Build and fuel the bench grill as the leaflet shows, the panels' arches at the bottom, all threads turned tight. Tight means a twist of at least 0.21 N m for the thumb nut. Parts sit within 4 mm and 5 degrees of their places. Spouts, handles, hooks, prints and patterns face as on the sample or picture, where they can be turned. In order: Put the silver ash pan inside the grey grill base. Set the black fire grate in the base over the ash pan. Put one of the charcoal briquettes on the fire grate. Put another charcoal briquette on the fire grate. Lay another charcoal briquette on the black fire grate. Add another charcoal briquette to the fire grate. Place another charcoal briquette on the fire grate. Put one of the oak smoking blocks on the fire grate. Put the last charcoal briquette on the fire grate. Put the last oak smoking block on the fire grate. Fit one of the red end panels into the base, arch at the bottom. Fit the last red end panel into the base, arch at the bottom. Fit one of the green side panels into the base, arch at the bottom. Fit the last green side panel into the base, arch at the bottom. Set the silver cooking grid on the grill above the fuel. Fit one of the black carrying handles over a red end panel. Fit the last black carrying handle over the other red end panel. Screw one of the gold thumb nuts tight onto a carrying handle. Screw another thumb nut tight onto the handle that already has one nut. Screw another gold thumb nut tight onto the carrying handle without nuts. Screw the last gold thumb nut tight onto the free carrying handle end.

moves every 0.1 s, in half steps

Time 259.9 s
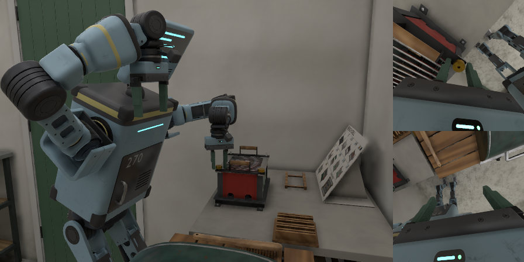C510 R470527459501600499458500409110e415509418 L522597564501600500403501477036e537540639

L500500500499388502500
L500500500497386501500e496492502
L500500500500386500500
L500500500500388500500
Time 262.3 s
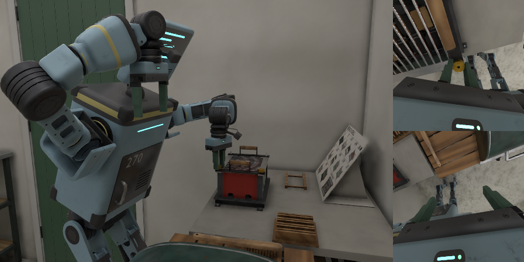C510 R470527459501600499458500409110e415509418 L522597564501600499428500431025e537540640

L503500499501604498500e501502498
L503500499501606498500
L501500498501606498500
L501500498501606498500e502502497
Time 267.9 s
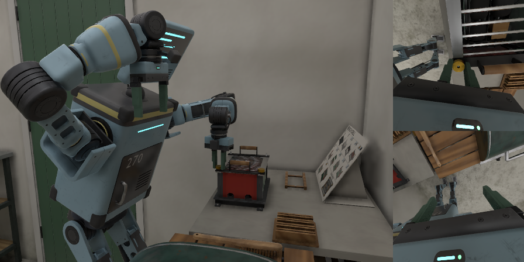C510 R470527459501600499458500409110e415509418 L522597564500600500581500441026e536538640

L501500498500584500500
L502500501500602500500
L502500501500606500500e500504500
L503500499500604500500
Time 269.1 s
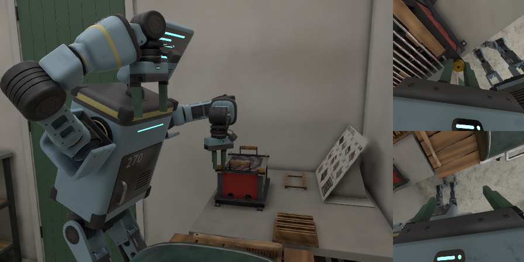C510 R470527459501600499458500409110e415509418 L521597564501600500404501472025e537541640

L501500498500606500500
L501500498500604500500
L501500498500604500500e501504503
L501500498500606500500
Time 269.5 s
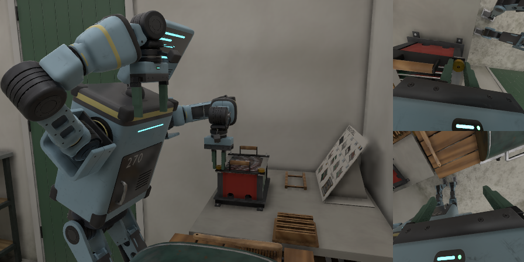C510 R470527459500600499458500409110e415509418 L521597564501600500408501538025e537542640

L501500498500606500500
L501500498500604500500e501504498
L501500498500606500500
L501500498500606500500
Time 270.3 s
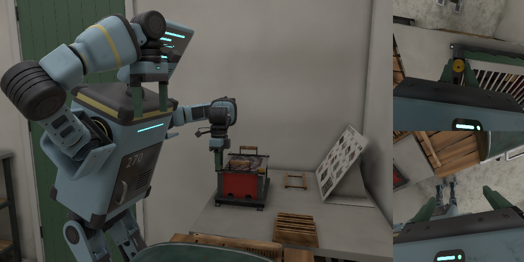C510 R470527459501600499458500409110e415509418 L521597564500600500537500593025e537544640

L500500500500606500500e500502500
L500500500500606500500
L500500500500604500500
L500500500500590500500
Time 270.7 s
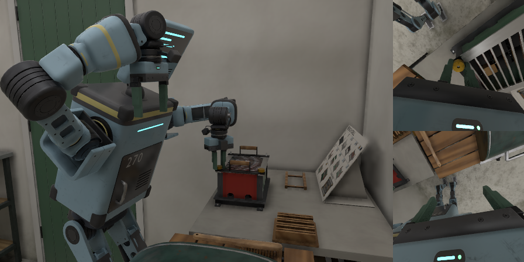C510 R470527459500600499458500409110e415509418 L521597564500600500595500532025e537545640

L500500500500570500500e500498500
L500500500500540500500
hold
L500500500500502500500
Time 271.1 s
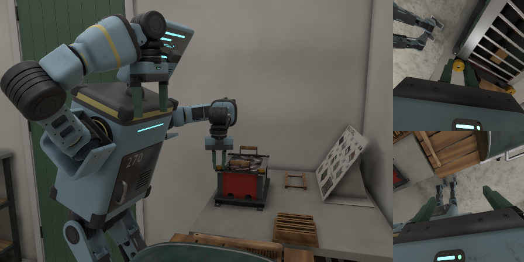C510 R470527459500600499458500409110e415509418 L521597564500600500600500499025e537545640

hold
L500500500500498500511
L500500500500484500500
L500500500500466500500
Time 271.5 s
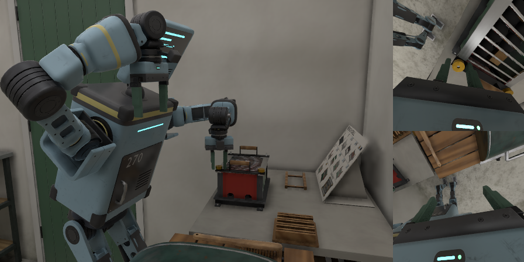C510 R470527459500600499458500409110e415509418 L521597564500600500600500507036e537545640

L500500500500434500500
L500500500500404500500e500494500
L500500500500390500500
L500500500500386500500
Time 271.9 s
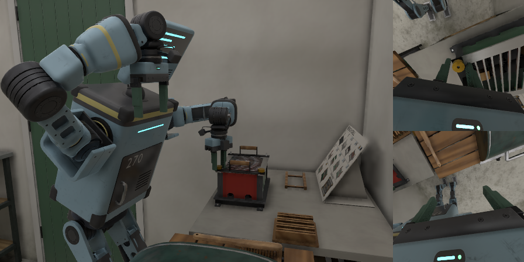C510 R470527459500600499458500409110e416510418 L521597564500600500572500570036e537544640

L501498498500388500500e499492497
L501500498500388500500
L501500498500388500500
L500502500500388500500e499494497
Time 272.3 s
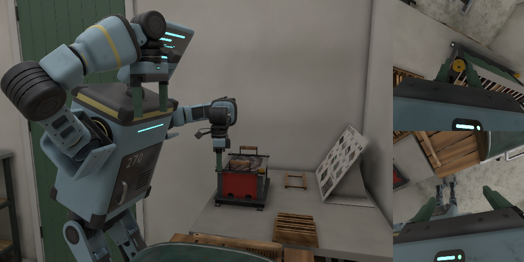C510 R470527459500600499458500409110e415509418 L522598563500600499497501600036e537544640

L500500500500388500500
L500500500500388500500
L500500500500388500500e500494500
L500500500500388500500
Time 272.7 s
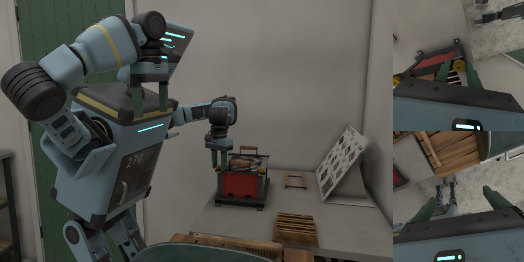C510 R470527459500600499458500409110e415509418 L522597563501600499424501565036e537542640

L500500500500386500500
L500500500500386500500e500494500
L500500500500388500500
L500500500500386500500
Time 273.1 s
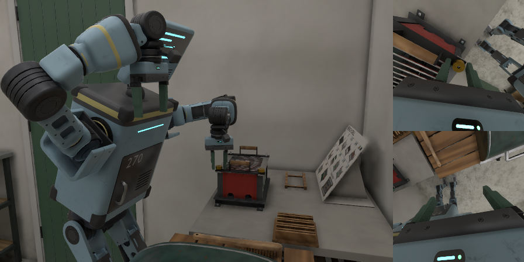C510 R470527459500600499458500409110e415509418 L522598564501600500400501498036e537541639

L500500500500388500500e500494504
L502500501500388500500
L500500500500388500500
L500502500499388502500e498492503
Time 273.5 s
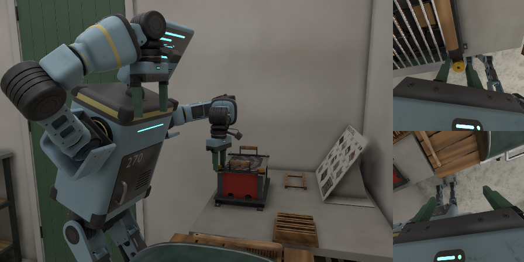C510 R470527459500600499458500409110e415509418 L522598564501600500442501419036e537540639

L500500500498386499500
L500498500500386500500
L499500502500388500500
L500500500500388500500e499492502
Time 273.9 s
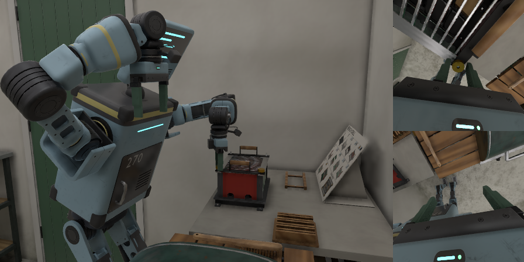C510 R470527459500600499458500409110e415509418 L522598564501600500521500402036e537539639

L500500500500388500500
L500500500498392499500
L499500502500418500500
L500500500500448500464
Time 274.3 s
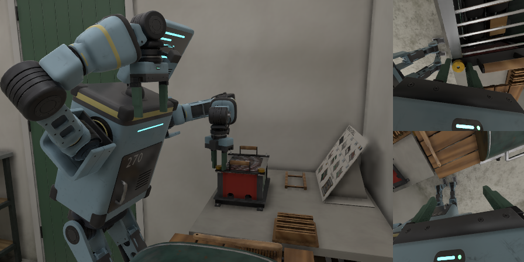C510 R470527459500600499458500409110e415509418 L522598564501600500575499434036e536538640

L500500500500476500500e499490502
L500500500500502500500
L501500498500546500500
L501500498500588500500
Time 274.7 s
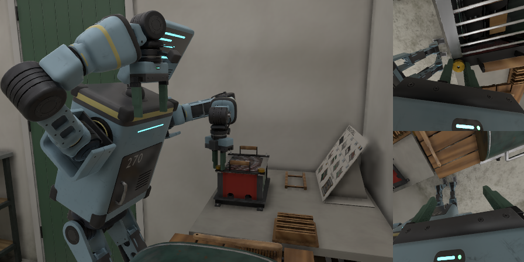C510 R470527459501600499458500409110e415509418 L522598564501600500567500426026e536538639

L501500498500606500500
L503500499500610500500e500504500
L503500499500608500500
L503500499500608500500
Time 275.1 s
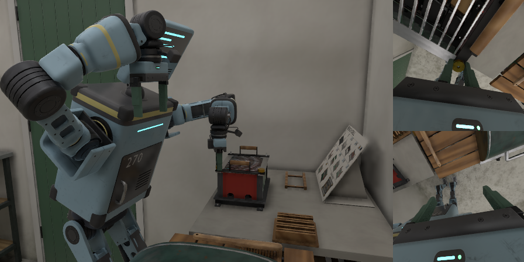C510 R470527459501600499458500409110e415509418 L522598564501600500493500400025e537539640

L503500499500610500500e501504503
L501500498500610500500
L503500499500610500500
L503500499500608500500e500502500
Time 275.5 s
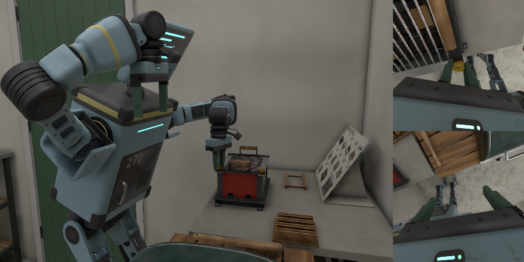C510 R470527459501600499458500409110e415509418 L522598564501600500423500436025e537541640

L503500499500608500500
L503500499500610500500
L501500498500610500500
L501500498500610500500e500498500
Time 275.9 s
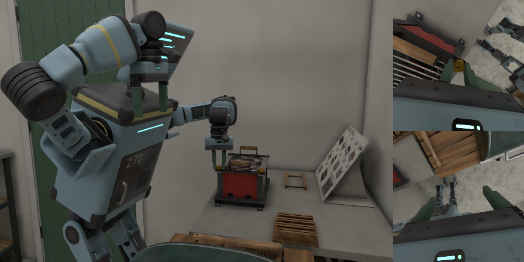C510 R470527459501600499458500409110e415509418 L521598564501600499401501511025e537542640

L501500498500610500500
L501500498500610500500
L501500498501610498500
L501500498501608498500
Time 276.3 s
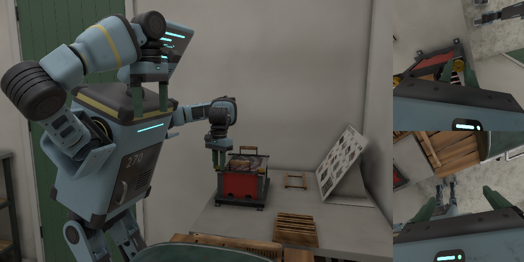C510 R470527459500600499458500409110e415509418 L521598564501600500440501580025e537543640

L501500498500608500500e501500503
L501500498500610500500
L501500498500610500500
L501500498500606500500
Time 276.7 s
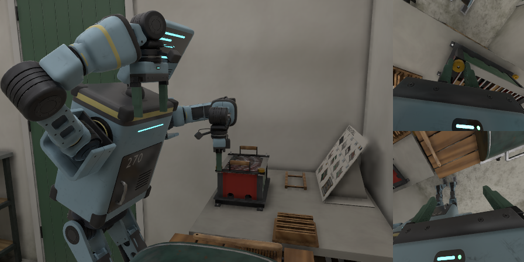C510 R470527459501600499458500409110e415509418 L521598564500600500514500599025e537544640

L501500498500594500500e501500503
L500500500498574499500
L500500500498544499500
L500500500500518500500
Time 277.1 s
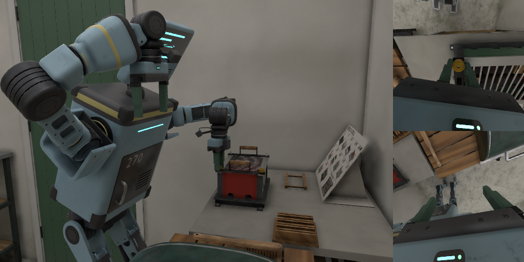C510 R470527459500600499458500409110e415509418 L522598564501600499554500584027e537544640

hold
hold
L500500500500510500500
L500500500500516500500
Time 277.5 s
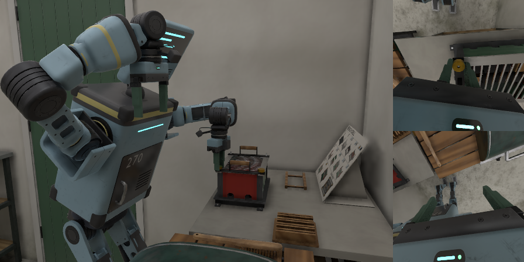C510 R470527459500600499458500409110e415509418 L522598564500600499557500582027e537544640

L500500500500512500500
hold
hold
L500500500500532500500
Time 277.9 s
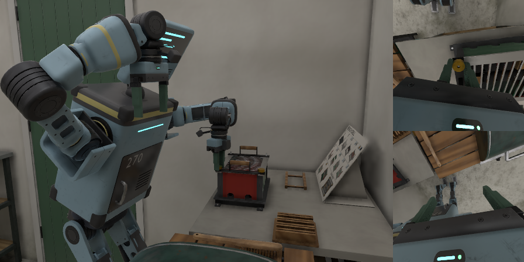C510 R470527459500600499458500409110e415509418 L522598564500600499563500578027e537544640

L499500502500558500500
L499500502500544500500
L500500500500518500500
hold
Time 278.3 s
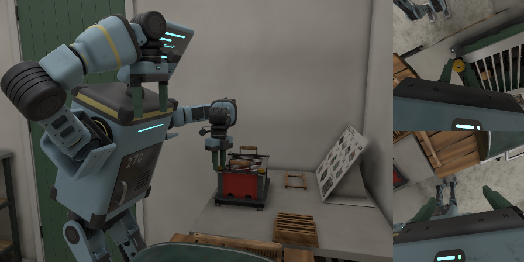C510 R470527459500600499458500409110e415509418 L522598564500600499581500559026e537545640

hold
L500500500500538500500e499494497
L500500500500570500500
L500500500500554500500
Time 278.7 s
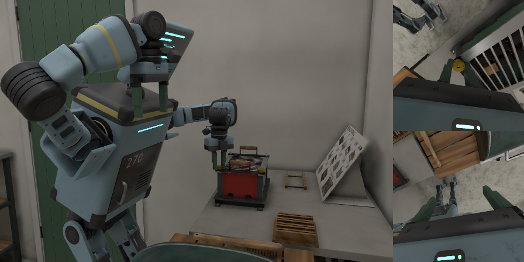C510 R470527459500600499458500409110e415509418 L522598564500600500594500533027e537544640

L500500500500522500500
hold
hold
L500500500500502500510
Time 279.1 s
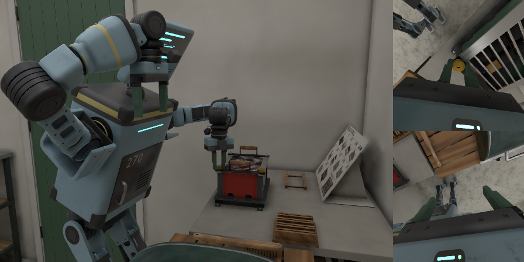C510 R470527459501600499458500409110e415509418 L522598564500600500596500529029e537545640

hold
hold
hold
L500494500
L500484500
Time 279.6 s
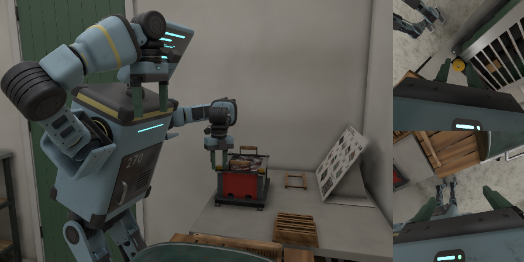C510 R470527459500600499458500409110e415509418 L521597564500600500596500528037e537545640

L500466500
L500448500
L505436507500492500504
L513436521500480500500
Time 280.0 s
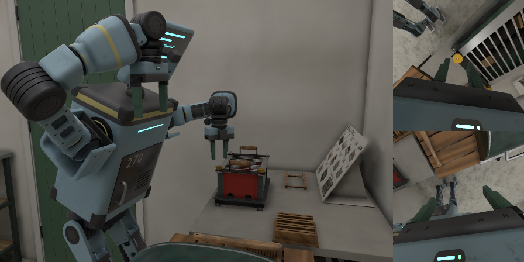C510 R470527459500600499458500409110e415509418 L522585565500600500595500532041e537540640

L525450540500462500500e474478541
L541472558500442500500e464494562
L549488572500428500500e456508572
L554496579500422500500e451514573
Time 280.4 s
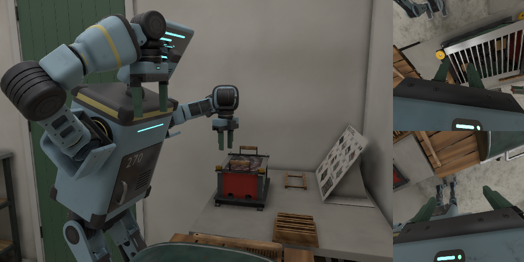C510 R470527459500600499458500409110e415509418 L531580578501600499572500570041e529539652

L555498580500420500500
L555498580500418500500
L554498582502418501500
L556500583502418501500
